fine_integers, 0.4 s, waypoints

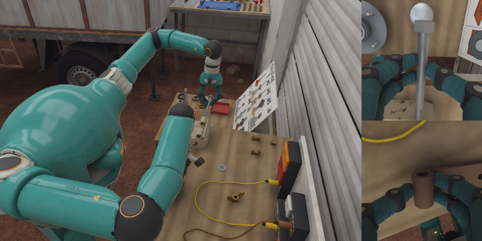R 357 50 43, -1 -9 -100, -23 -97 9, 18, tips 0 -16 144, 12 19 147, -12 19 147. L 332 472 66, 0 0 -100, 99 12 0, 5, tips 0 11 145, 12 -11 146, -12 -11 146. Base. Camera 562 -453 692, -29 74 -61, 93 37 0
35743,4980,4262,30309,-3620,-53,1845,0,-1622,14425,1152,1927,14654,-1151,1939,14653,33197,47244,6630,20821,23488,-3,539,0,1145,14455,1152,-1101,14627,-1151,-1108,14642,0,0,0

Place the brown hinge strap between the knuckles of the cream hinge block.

35106,10518,10016,29342,-8521,-340,332,0,255,13483,1152,31,13856,-1152,42,13856,33177,47244,6663,20817,23486,-7,0,0,-918,13350,1151,573,13856,-1151,612,13860,3,2,0
